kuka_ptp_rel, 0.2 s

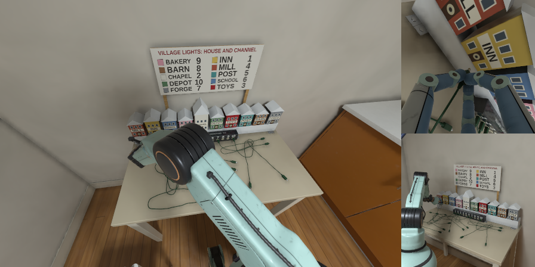R joints -42 50 81 74 -40 9, 624 400 913, 86 0 -51, 26 -86 43, 2, tips 0 -12 145, 1 1 141, -11 7 146. Torso joints 253. Base. Camera 54 199 1503, 69 -10 -71, -14 -99 0

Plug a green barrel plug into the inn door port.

PTP_REL {A1 0.22, A2 1.86, A3 -2.56, A4 0.47, A5 -0.56, A6 -0.12}
GRIP(4.0)
SET_thumb({thumb_x 0.0, thumb_y -3.6, thumb_z 3.6})
SET_index({index_x 5.6, index_y 2.8, index_z 5.5})
SET_middle({middle_x -4.9, middle_y 2.0, middle_z 4.9})
